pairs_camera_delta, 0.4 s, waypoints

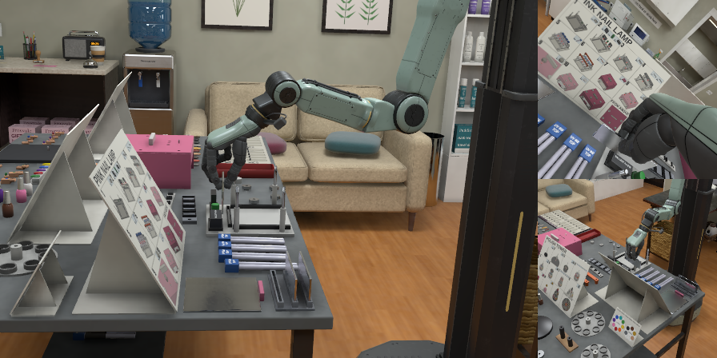R -109 6 1532, -10 94 33, -99 -6 -12, 0, tips 20 47 148, 31 66 150, 8 65 150, -13 51 67. Base. Camera 577, 4 -96 -27

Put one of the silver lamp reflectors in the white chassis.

position x=+7 y=-35 z=+89 rotation rx=+1.6 ry=+0.4 rz=+0.3 grip=+1 thumb thumb_x=+0 thumb_y=+7 thumb_z=-2 index index_x=-1 index_y=-2 index_z=-1 middle middle_x=+0 middle_y=-4 middle_z=-2 ring ring_x=+0 ring_y=+1 ring_z=+0 | base forward=+0 left=+0 turn_left=+0.0
